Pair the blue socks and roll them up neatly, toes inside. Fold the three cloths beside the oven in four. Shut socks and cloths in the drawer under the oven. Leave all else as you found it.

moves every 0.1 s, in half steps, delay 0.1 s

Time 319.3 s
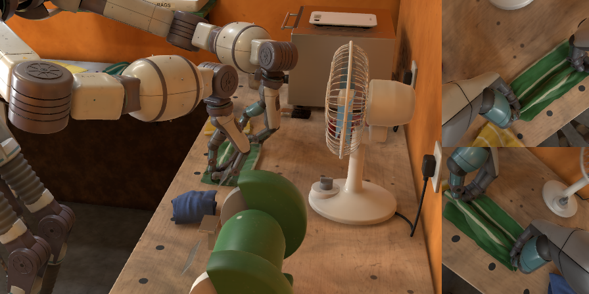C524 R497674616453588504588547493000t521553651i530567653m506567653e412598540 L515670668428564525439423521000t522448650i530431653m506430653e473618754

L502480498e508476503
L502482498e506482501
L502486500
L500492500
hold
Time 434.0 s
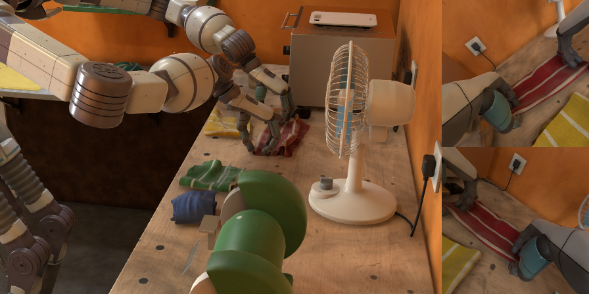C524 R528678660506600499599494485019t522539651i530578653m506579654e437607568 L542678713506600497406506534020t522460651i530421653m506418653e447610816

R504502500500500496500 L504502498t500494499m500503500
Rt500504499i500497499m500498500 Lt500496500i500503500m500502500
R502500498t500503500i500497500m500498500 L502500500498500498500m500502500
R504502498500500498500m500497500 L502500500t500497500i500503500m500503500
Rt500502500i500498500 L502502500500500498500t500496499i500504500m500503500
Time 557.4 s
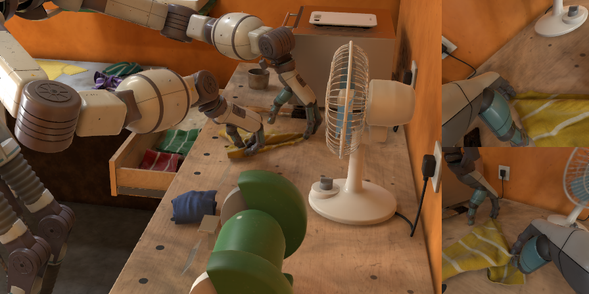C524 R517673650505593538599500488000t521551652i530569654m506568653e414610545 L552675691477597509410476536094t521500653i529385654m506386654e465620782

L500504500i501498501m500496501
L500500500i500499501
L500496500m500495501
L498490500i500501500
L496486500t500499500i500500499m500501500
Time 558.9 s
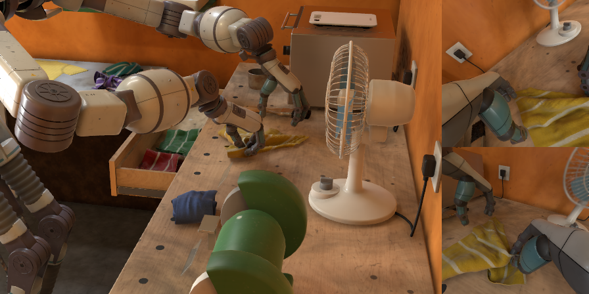C524 R517673650504592538599500488000t521551652i530569654m506568653e413609545 L542666692490599503406490533076t522490653i530394655m506393655e459620794

L472510500497496492500t500497500i500504500m500505500
L474512500497496492500t500497500i500505500m500505500
L478514500497498492500t500496500i500505500m500505500
L482518502497498494500t500496500i500505500m500505500e485506517
L484518501497498494500t500496500i500505500m500505500
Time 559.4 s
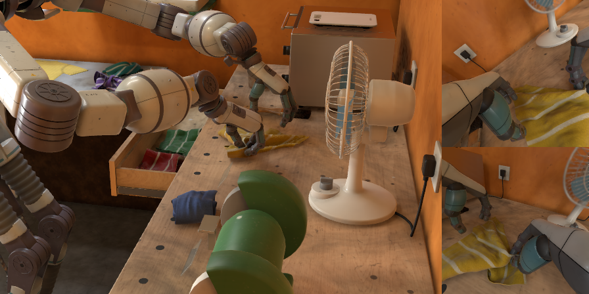C524 R517673650504592538599500488000t521551652i530569654m506568653e413609545 L536670692498600501405498530063t522485653i529401655m506401655e454623799

L488518499497498494500t500495500i500505500m500506500
L490520499i500505500
L496516500500500498500t500496500i500505500m500505500
L498514500t500496500i500505500
L498514500t500496500
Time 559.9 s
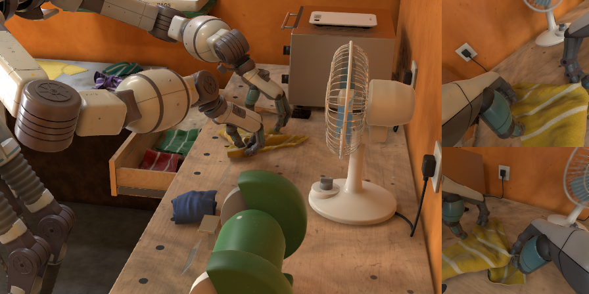C524 R517673650504593538599500488000t521551652i530569654m506568653e413609545 L534674692501600500404501529049t522479653i529409655m506409655e452625801

L498512500t500495500
L500510500t500498500i500501500m500501500
L500510500t500495499i500505499m500504499
L500512500t500499500i500501500m499501500
L500512500t500499500i500498500
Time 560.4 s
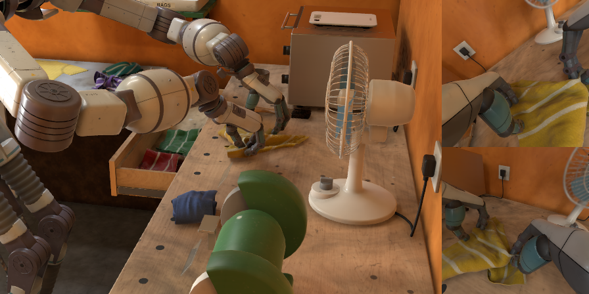C524 R517673650504593538599500488000t521551652i530569654m506568653e413609545 L534677692501600500404501529040t522473653i529414654m506412654e452627801

L500510498i500499500m500501500
Lt500498500i500502500m500501500
L500506500t501492499i500506499m500503499
Lt501487498i500509499m500504499
L500506500498500498500t501486497i500508498m500505499
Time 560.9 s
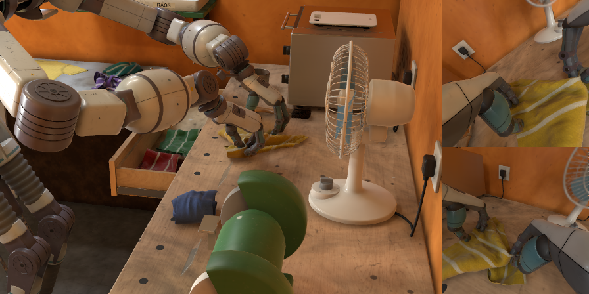C524 R517673650505593538599500488000t521551652i530569654m506568653e413609545 L534678692501600500404501529031t522467652i529418654m506415654e451627800

Lt501489498i500507499m500504499
Lt501493499m500504499
Li500504500m500503500
L500502500500500498500t500496499i500503499m500504500
Lt500496499i500504499m500504500
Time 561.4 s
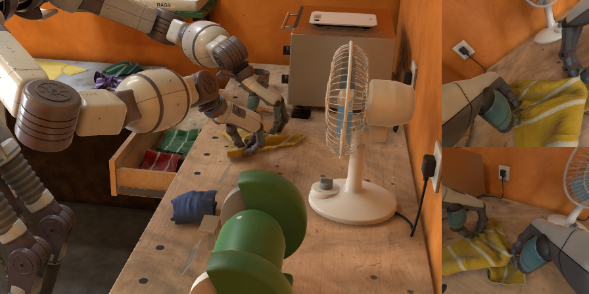C524 R517673650504593538599500488000t521551652i530569654m506568653e413609545 L534678691502600499404502529013t523456650i529426653m506421653e451628801

L500502500500500498500
Lt500497500i500503500m500502500
Lm500502500
L500500500500500498500t500497500i500502500m500502500
Lt500497500i500503500m500503500
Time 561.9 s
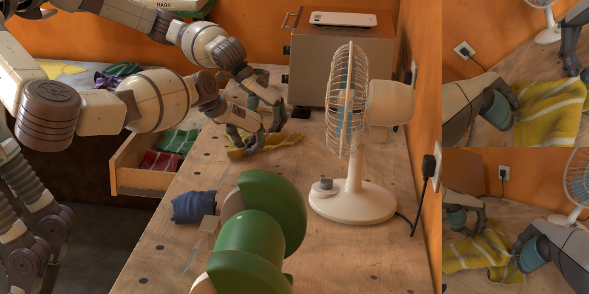C524 R517673650504593538599500488000t521551652i530569654m506568653e413609545 L534678691504600499404504529004t523452650i529430652m506425653e450628801

L500500502498500498500m500503500
Lt500498500i500503500m500503500
L500500500500500498500t500497499i500503499m500503499
Lt500496499i500503499m500503499
L500500500500500498500i500503499
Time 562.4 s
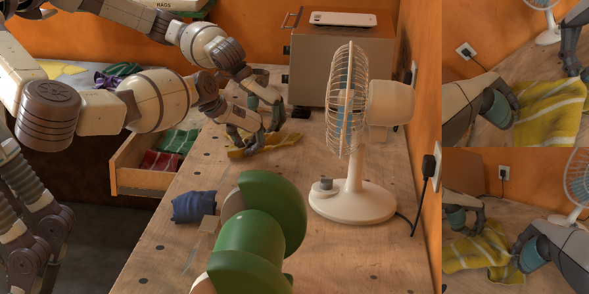C524 R517673650504593538599500488000t521551652i530569654m506568653e413609545 L534678692505600498405505529000t523450650i529432652m506429652e450628802

hold
Lt500496499i500504499m500501500
hold
Lm500501500
Lt500496499m500501500
Li500505499
hold
L500498500t500495498m500502500
R502496500498500500500 L498494500i500505498
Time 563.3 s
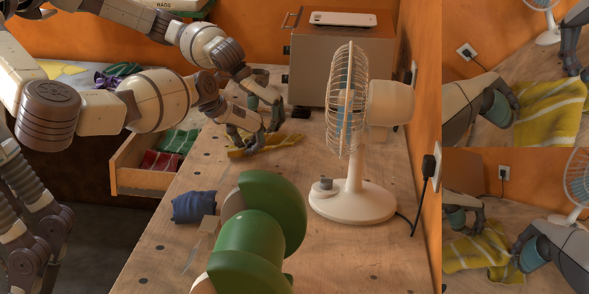C524 R517673650504593538599500488000t521551652i530569654m506568653e413609545 L534678692506600498405506529000t522449650i530433653m506431652e450628802

R502490498 L498488500500500502500t500495499
R502486498498502500500 L500482500
R502484496496502500500 L500478500500498502500
R504480496 L498476502502498504500t501495498i500505498m500501500e510482501
R506478496496500500500 L498472502t500507503i500497502m500497502
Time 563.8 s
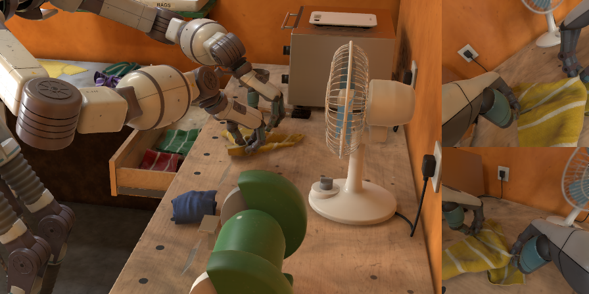C524 R518670649505593535599500487000t521551652i530569654m506568653e414607545 L534674692504600498404504528000t521447650i530433653m506433652e451626802

R506478496496500500500 L498470502500498504500t500504503i500500502m500501502
R506478497496502500500 L496472502i500502501m500502502
R506480497496502502500 L496472502500500504500t500497501i500504500m500504501
R504482498496500502500 L496476502502500504500t501497499i500504499m500501499
R504488498 L498486500t501491497i500507497m500503498
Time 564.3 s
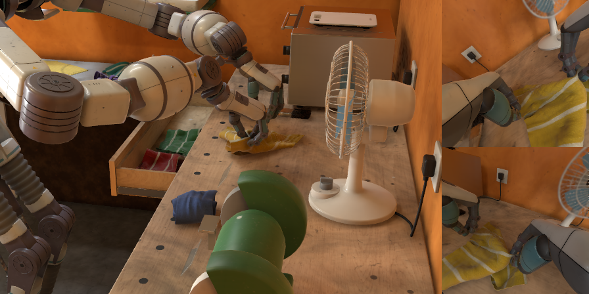C524 R519664648504595532599500486000t521551652i530569654m506568653e416604545 L533666693501600499404501528000t521451654i530434655m506434655e453622802

Lt502485495i499511496m500505498
Lt501493499i499505499m500502500
L500500500t501498500i500503500m500499501
Lt501500499i500501499
L500498496t500500499i500500499
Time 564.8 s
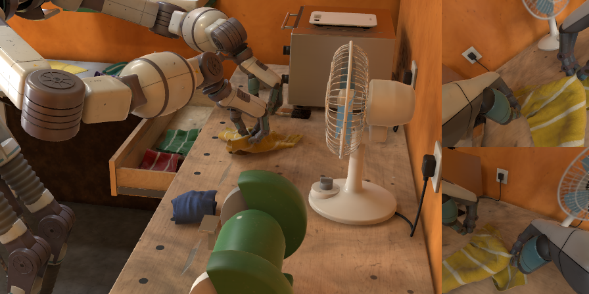C524 R520663648504595532599500487000t521551652i530569654m506568653e416604545 L533665692500600500404500528000t521449653i530435655m506436654e453622802

L499500494t500503500i500497500m500496501
L497500492500498500500t500504500i500496500m500496500
L497502492t501504500i500496500m500495500
L499504492i500497500
L499508492500498500500t501502500i500497500m500496500
